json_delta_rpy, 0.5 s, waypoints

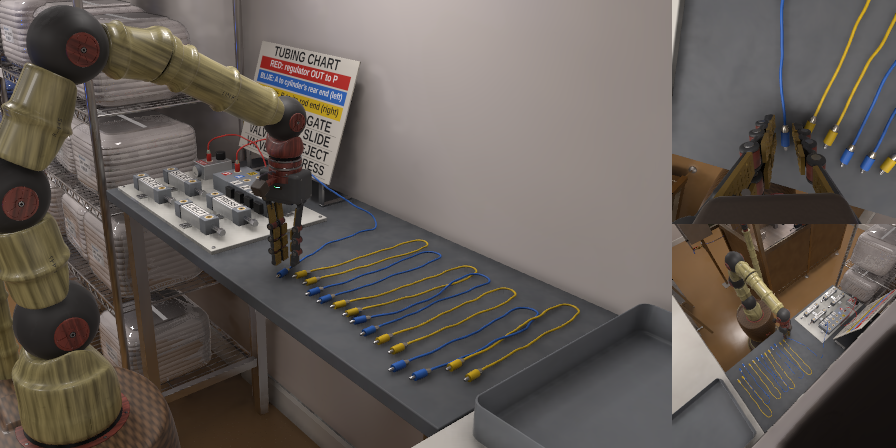R 489 45 40, 0 0 -100, 41 -91 0, 22. Camera -170 -1027 635, 54 75 -39, 81 -59 0

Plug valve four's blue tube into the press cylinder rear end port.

{"arm": {"position": {"x": -3.7, "y": -2.6, "z": -19.0}, "rotation": {"roll": -0.1, "pitch": 0.1, "yaw": -1.0}, "grip": 0.13}}
